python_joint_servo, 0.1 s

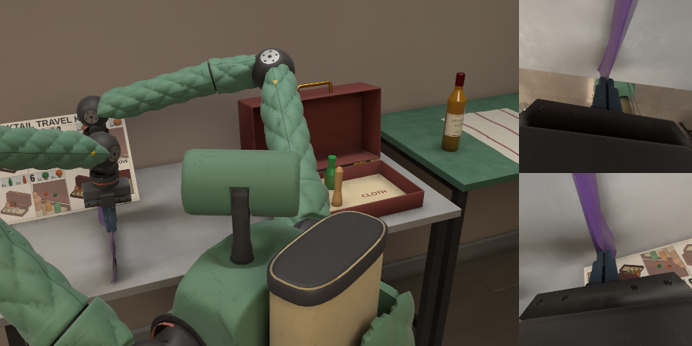R joints -47 140 48 100 119 -75 78, 791 -264 149, 0 0 -100, 58 82 0, 2. L joints 131 16 -113 114 -56 68 49, 572 -111 149, 0 0 -100, -57 -82 0, 2. Torso joints 448. Base. Camera -517 701 956, 54 -71 -45, -79 -61 0
right.servo_j([-0.820, 2.438, 0.830, 1.737, 2.084, -1.309, 1.368])
right.gripper.move(0.002)
left.servo_j([2.278, 0.273, -1.964, 1.996, -0.986, 1.188, 0.856])
left.gripper.move(0.002)
torso.move(0.448)
base.move(0.000, 0.000, 0.000)

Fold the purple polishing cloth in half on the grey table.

right.servo_j([-0.813, 2.378, 0.789, 1.803, 2.039, -1.276, 1.373])
right.gripper.move(0.003)
left.servo_j([2.258, 0.211, -1.970, 2.014, -1.014, 1.130, 0.925])
left.gripper.move(0.004)
